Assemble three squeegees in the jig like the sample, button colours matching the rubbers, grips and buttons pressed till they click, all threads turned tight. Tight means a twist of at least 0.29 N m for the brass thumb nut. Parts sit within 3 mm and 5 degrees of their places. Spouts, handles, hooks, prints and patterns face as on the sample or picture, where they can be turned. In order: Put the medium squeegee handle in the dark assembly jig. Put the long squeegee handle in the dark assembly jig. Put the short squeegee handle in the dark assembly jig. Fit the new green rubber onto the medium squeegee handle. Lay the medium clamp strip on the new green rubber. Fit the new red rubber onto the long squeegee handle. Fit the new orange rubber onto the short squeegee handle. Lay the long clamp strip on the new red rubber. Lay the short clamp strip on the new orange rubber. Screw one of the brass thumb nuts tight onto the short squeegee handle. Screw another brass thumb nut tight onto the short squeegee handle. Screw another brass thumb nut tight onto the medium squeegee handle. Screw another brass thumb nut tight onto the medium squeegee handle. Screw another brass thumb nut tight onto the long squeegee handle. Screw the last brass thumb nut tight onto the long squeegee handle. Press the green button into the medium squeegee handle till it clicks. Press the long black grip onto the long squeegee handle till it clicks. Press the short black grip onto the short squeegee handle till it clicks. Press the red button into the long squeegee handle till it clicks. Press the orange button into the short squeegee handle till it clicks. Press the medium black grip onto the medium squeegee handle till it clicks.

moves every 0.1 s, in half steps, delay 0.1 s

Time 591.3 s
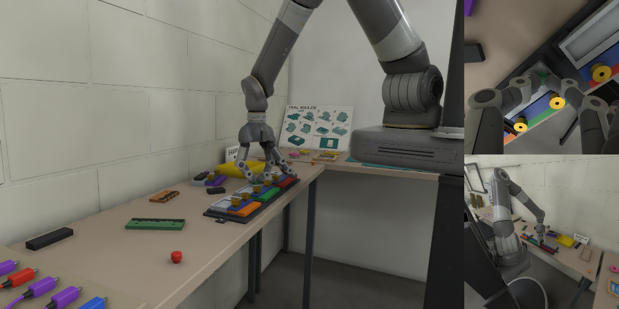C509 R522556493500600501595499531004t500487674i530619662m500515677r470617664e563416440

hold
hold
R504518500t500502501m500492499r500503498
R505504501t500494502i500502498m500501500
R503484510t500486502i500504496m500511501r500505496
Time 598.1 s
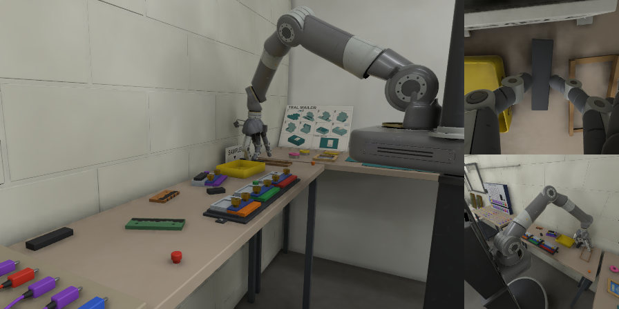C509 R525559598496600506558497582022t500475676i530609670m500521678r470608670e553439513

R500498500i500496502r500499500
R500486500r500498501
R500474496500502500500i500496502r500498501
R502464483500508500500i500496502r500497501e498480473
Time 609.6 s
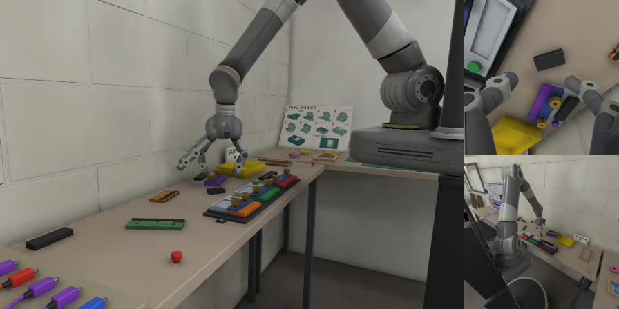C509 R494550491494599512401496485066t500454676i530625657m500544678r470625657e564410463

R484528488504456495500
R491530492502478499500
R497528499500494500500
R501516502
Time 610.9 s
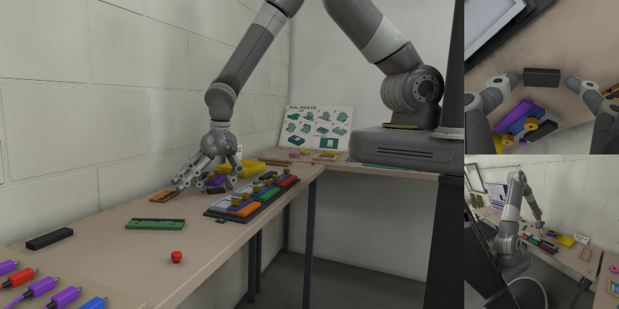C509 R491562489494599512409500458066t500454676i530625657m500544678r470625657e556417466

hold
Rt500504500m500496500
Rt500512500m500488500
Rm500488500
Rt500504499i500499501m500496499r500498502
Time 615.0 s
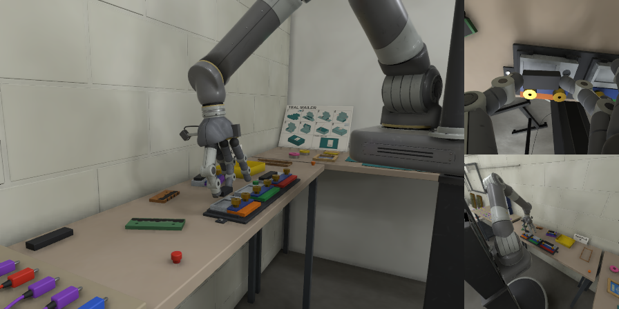C509 R497551447513599495542499591050t500462676i530600673m500535678r470600674e563422428

R500512500
hold
hold
hold
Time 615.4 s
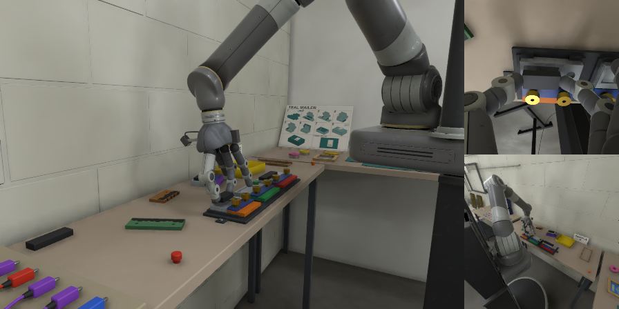C509 R497554447513599495545499589050t500462676i530600673m500535678r470600674e562424428

R500504500497502495500
R498506501495504491500
R497508502496504493500
R500508500
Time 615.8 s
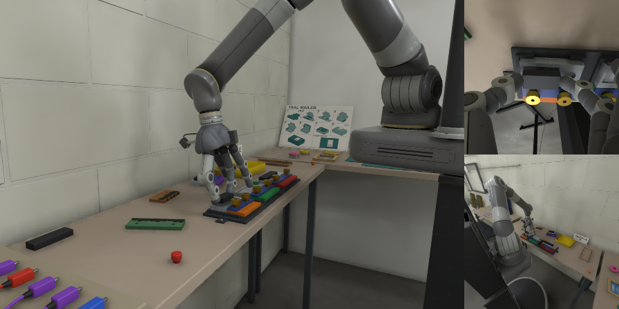C509 R497555447517598493546499589050t500462676i530600673m500535678r470600674e559425429

R502506499
R500506500
hold
R499502503
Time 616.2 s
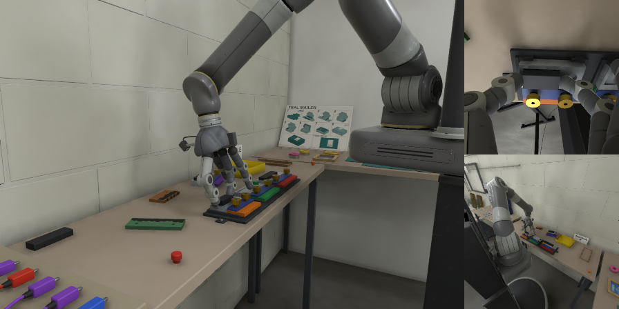C509 R497556447518598492547499588050t500462676i530600673m500535678r470601674e558426429

R498502504
hold
R498502501
hold
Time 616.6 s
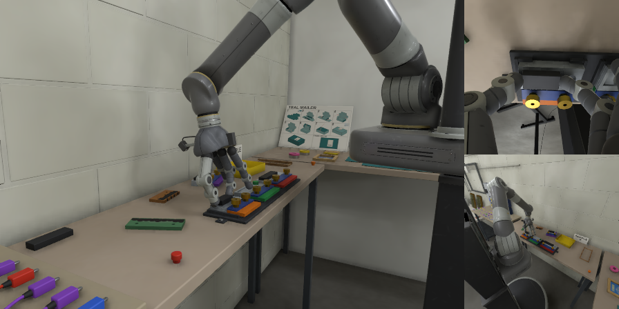C509 R497556447518598492547499588050t500462676i530600673m500535678r470601674e558427429

hold
Rt500502500m500496499
Rt500499500m500499500
Rt500499500m500502500
Rt500497500m500503500
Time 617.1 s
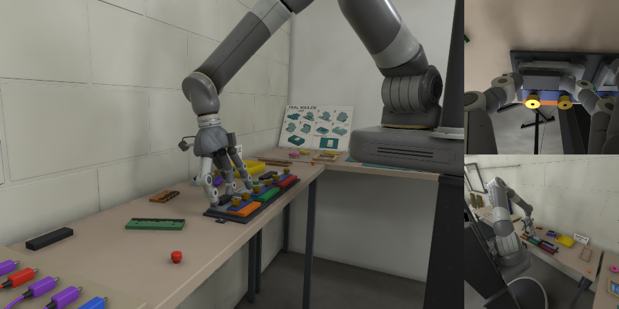C509 R497557447518598492547499588051t500461676i530600673m500536678r470601674e557427429

Rt500496500m500504500
Rt500497500
Rm500504501
hold
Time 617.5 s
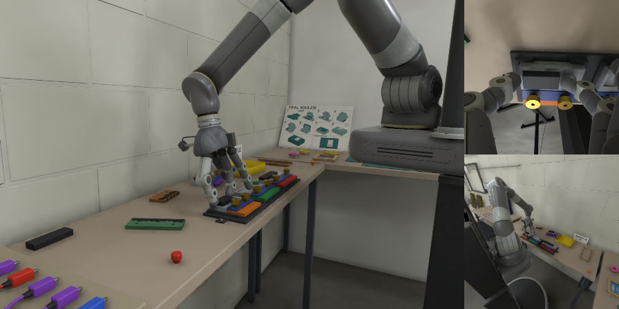C509 R497557447518598492547499588055t500459676i530600673m500537677r470601674e557427429

R501496502m500504501
R503484501501500502500m500505501
R503480498503500505500i500506497m500502500r500506497
R505484497506500510500i500514492r500514491
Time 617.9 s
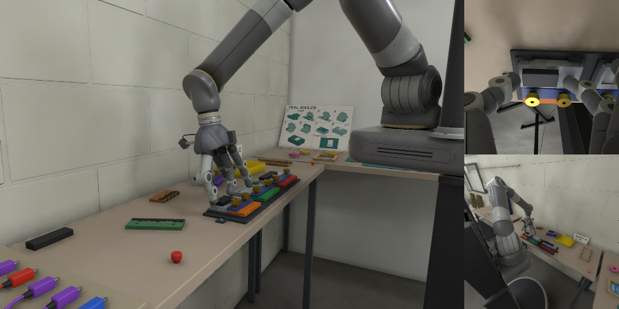C509 R497555447517598492547499588061t500458676i530600673m500542678r470601674e558426429

R505490497508500514500i500518488m500499500r500516489
R507496496510500517500i500515489r500515489
R507498496509500516500i500511492r500511491
R505498497507500512500i500507495r500507494
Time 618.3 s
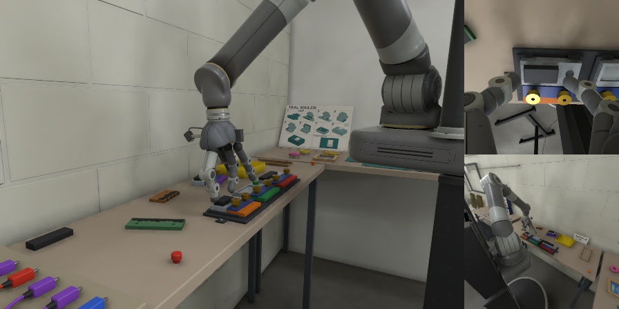C509 R498553447506600498547499588060t500458676i530619662m500541678r470618662e566421426

R502498499505500509500r500504497
Ri500501499r500503498
Ri500501499
hold
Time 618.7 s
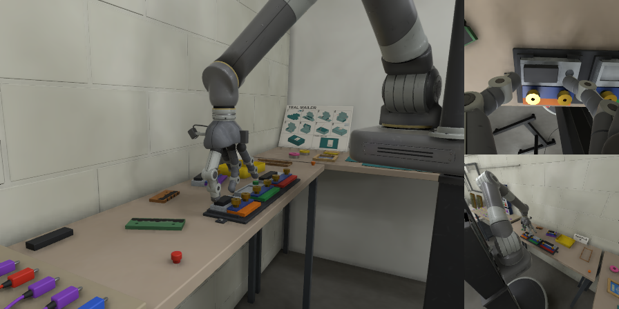C509 R498553446501600501547498588060t500458676i530623659m500541678r470625657e570419424

hold
Rt500505500m500495500
R500502500
Rt500505500m500495500
Rt500505500m500495500
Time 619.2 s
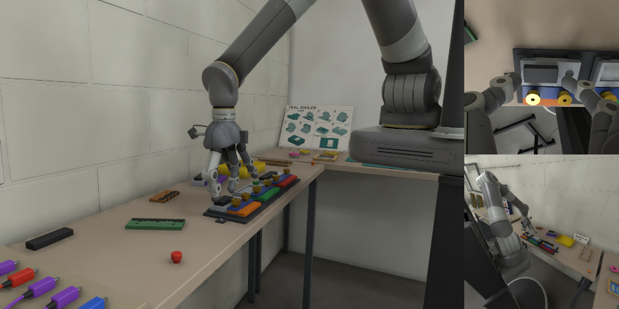C509 R498553446501600501547498588054t500460676i530623659m500538678r470625657e569419424

Rt500505500m500495500
Rt500505500m500495500
Rt500505500m500495500
Rt500505500m500495500
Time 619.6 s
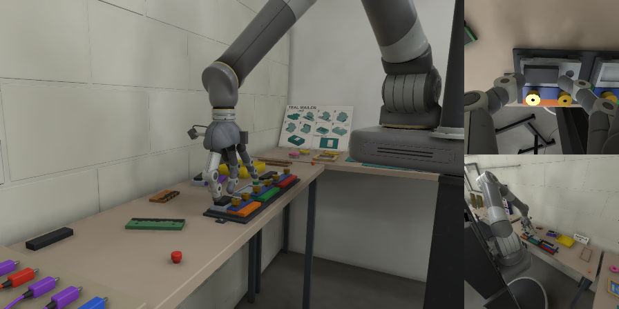C509 R498553446501600501547498588043t500466676i530623659m500532678r470625657e569419424

Rt500505500m500495500
Rt500505500m500495500
Rt500505500m500495500
Rt500505500m500495500
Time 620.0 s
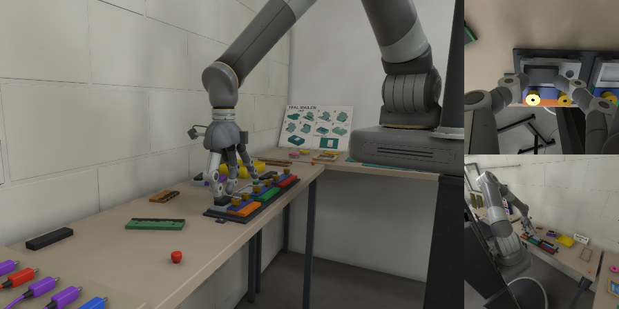C509 R498553446501600501547498588032t500471676i530623659m500526678r470625657e569419424

Rt500505500m500495500
Rt500505500m500495500
Rt500505500m500495500
Rt500505500m500495500
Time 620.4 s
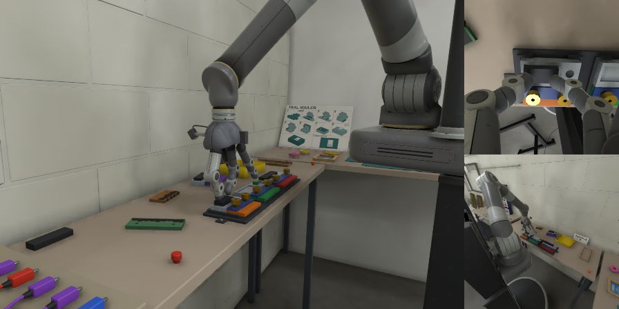C509 R498553446501600501547498588020t500477676i530623659m500520678r470625657e569419424

Rt500505500m500495500
Rt500505500m500494500
Rt500505500m500494500
Rt500504500m500494500
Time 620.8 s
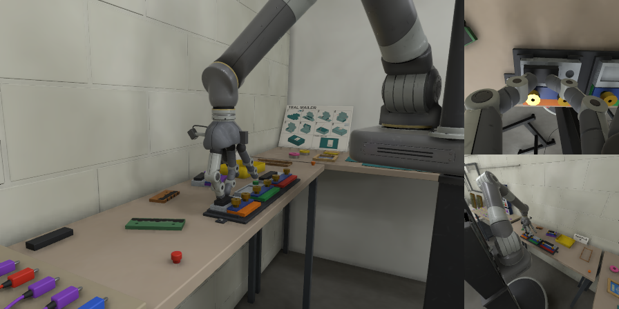C509 R498553446501600501547498588009t500482676i530623659m500514678r470625657e569419424

Rt500504500m500494500
Rt500504500
Rt500504500
Rt500501500m500497499
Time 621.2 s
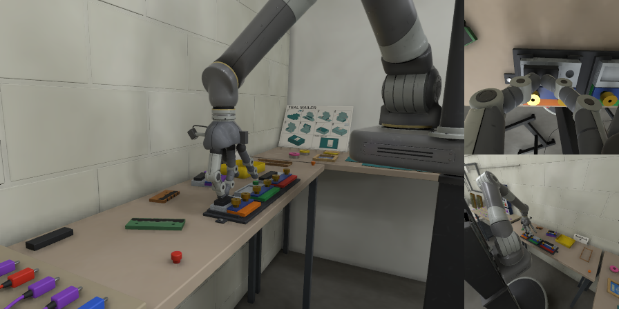C509 R498553446501600501547498588000t500487676i530623659m500508679r470625657e569419424

Rt500507497i500500499m500487494r500498502
R503502501t500503499i500493506m500493497r500491508
Ri500494505m500495498
R500502500r500494505
hold
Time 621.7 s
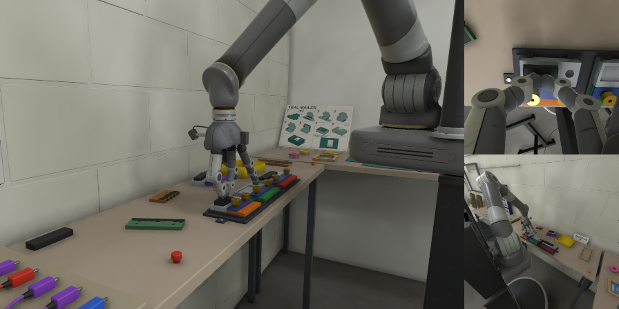C509 R499553446501600501547498588000t500488676i530617664m500507678r470619662e569419424

Rt500502499
R500504500
R500512500m500496498
R501518502t500502499
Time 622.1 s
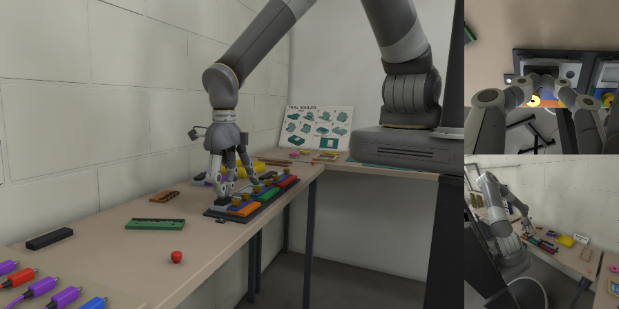C509 R498554446501600501547498588000t500488676i530614666m500507678r470616664e569420424

R501526502t500511495i500503497m500481490
R501532502t500521489i500501499m500467480r500499501
R502538503t500526485i500499501m500459472r500496503
R503542505t500526486i500498501m500460473r500494504
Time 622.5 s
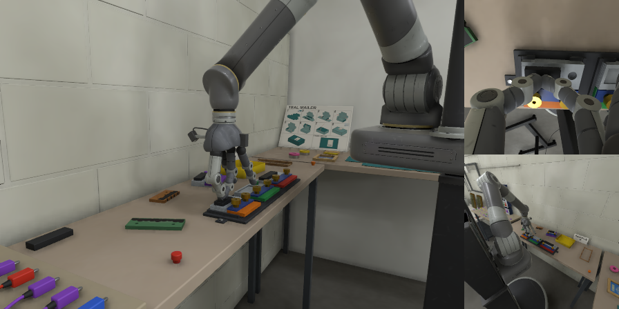C509 R498555446500600500547500588000t500490674i530612668m500506677r470616664e568420424

Ri500498501m500460474r500494504
Rr500494504
Ri500494504r500493504
Ri500493504
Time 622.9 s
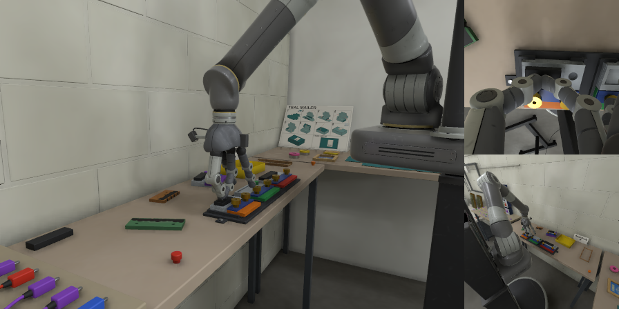C509 R498555446500600500547500588000t500490673i530609669m500506676r470609669e568420425

R503534505t500522489i500496502m500465478r500498501
R504522507t500507496i500508495m500485491r500509494
R504506502t500489501i500515490m500510500r500516489
R501486497t500483503i500514490m500520502r500515489
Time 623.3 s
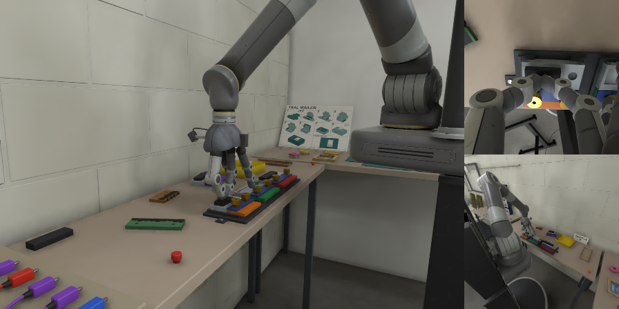C509 R498555446500600500547500588000t500489673i530610669m500506676r470609669e568420425

R494472473r500512490
R485468442502502499500i500505496m500512502
R477480416502504499500i500505496
R471492397502504499500t500498500i500505496
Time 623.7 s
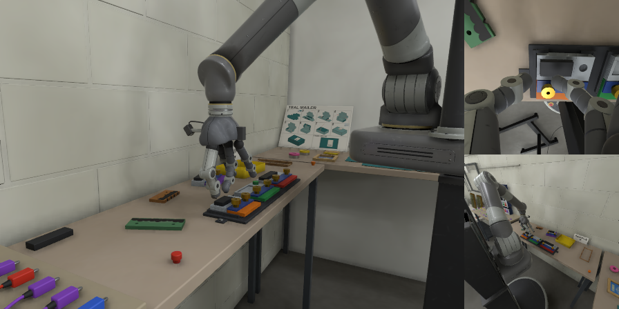C509 R496549438501600501548498588027t500474676i530619662m500524678r470624658e571419422

R469498389500504500500i500505496
R468500387500504500500
R468502387500504500500e497548451
R468502387500504500500i500502498
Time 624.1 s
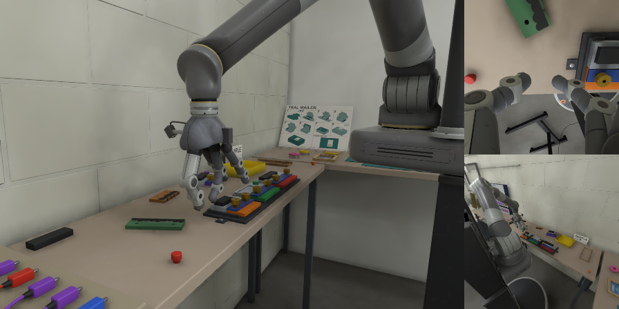C509 R489549413502600502551497586029t500473676i530623659m500525678r470624657e572427412

R470504388498504501500
R472506394498504501500
R474514411498504501500i500503497
R480526433
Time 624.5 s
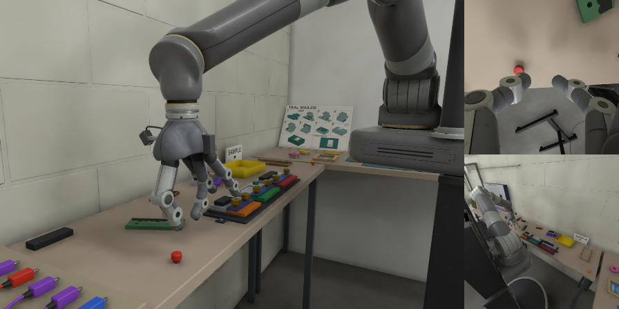C509 R482550389502600503554496584029t500473676i530623659m500525678r470624657e570439403

R487530461498502501500
R496528484
R499520498
hold
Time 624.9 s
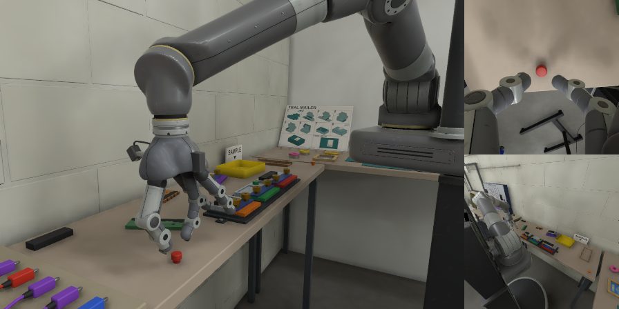C509 R480556381502600503555496584029t500473676i530622659m500525678r470624657e567447399

hold
hold
hold
R500512500
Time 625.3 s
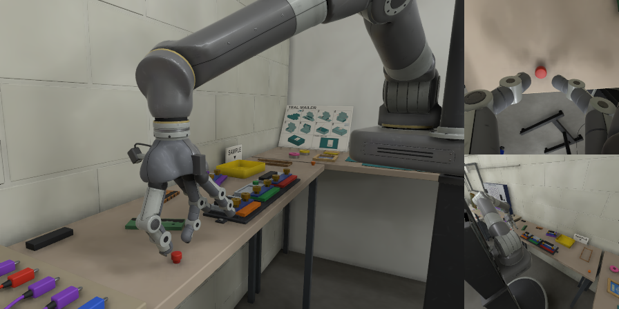C509 R480556382502600502555497584029t500473676i530622659m500525678r470624657e567447399

R501522502
R501528502
R498524501
R498514501
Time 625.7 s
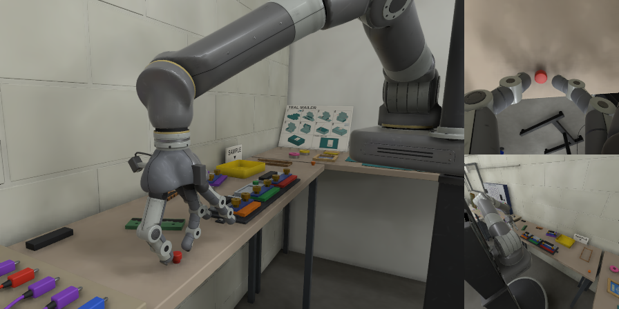C509 R480561382502600502555497584029t500473676i530622659m500525678r470624657e566449399

hold
hold
Rt500504500i500502498m500496500
Rt500505500m500495500
Rt500505500m500495500
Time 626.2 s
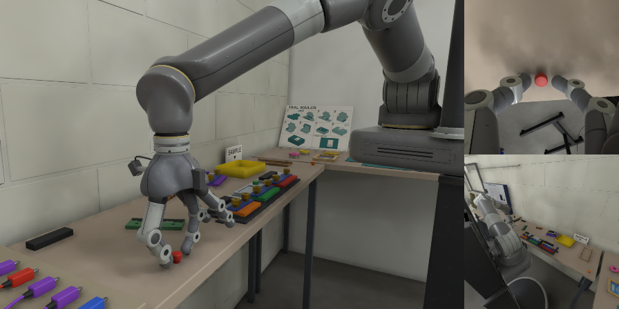C509 R480562382502600502555497584026t500474676i530622660m500523678r470624657e565450399

Rt500505500i500503497m500495500
Rt500505500m500495500
Rt500501499m500498499
Rt500502499i500501499m500496498r500496504
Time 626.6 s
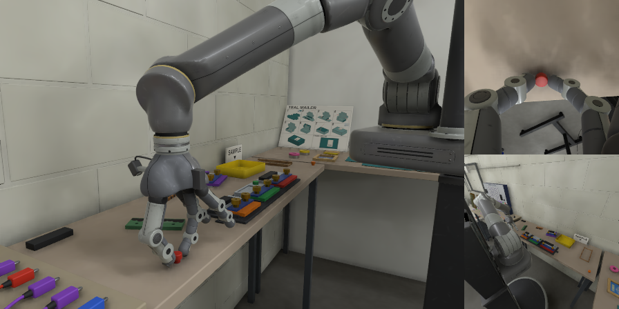C509 R480562382502600502555497584016t500479676i530621660m500518678r470624657e565450399

Ri500499501r500494505
Rt500503499i500498502m500496499r500493506
Ri500498501r500492506
R503498501i500498501r500493506
